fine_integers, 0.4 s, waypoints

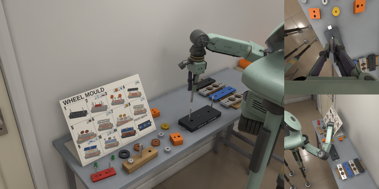R 567 5 232, 1 1 -100, 95 -32 0, 9. Base. Camera -231 863 865, 71 -50 -50, -57 -82 0
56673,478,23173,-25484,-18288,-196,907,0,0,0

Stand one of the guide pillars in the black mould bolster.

57168,-1876,14974,-25928,-17763,-97,0,1,-2,0
